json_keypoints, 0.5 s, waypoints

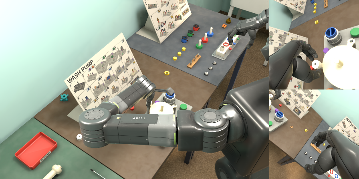R 420 -249 1144, 0 0 -100, 76 65 0, 62, tips 15 9 124, 24 85 126, 6 85 125, -10 40 66, -22 39 60. L 422 193 950, -1 0 -100, -83 55 1, 33, tips 15 -23 124, 24 -71 125, 7 -71 125, -10 -40 66, -21 -39 59. Base. Camera -332 608 1927, 63 -28 -72, -41 -91 1
{"right": {"points": [420.6, -249.1, 1263.7, 389.2, -275.3, 1143.7, 451.5, -222.4, 1143.7], "thumb": [14.6, 8.5, 124.5], "index": [24.1, 85.2, 125.5], "middle": [6.1, 85.3, 125.3], "ring": [-9.9, 40.4, 65.6], "little": [-21.5, 39.4, 59.6]}, "left": {"points": [423.0, 193.3, 1069.9, 399.9, 208.1, 950.1, 444.3, 178.8, 949.7], "thumb": [15.0, -22.5, 124.1], "index": [23.6, -70.7, 125.0], "middle": [6.5, -70.7, 124.8], "ring": [-9.9, -40.3, 66.3], "little": [-21.1, -39.4, 59.4]}, "base": [0.0, 0.0, 0.000]}

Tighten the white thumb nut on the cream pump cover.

{"right": {"points": [420.9, -249.7, 1263.2, 389.5, -275.8, 1143.2, 451.8, -222.9, 1143.2], "thumb": [14.7, 8.2, 124.5], "index": [24.1, 85.4, 125.6], "middle": [6.1, 85.5, 125.3], "ring": [-9.9, 40.7, 64.9], "little": [-21.5, 39.5, 59.4]}, "left": {"points": [423.4, 193.6, 1070.1, 401.0, 186.8, 950.1, 446.3, 200.3, 950.2], "thumb": [15.0, -26.0, 124.1], "index": [23.6, -67.2, 125.0], "middle": [6.5, -67.2, 124.8], "ring": [-9.9, -40.5, 65.8], "little": [-21.7, -39.4, 58.8]}}
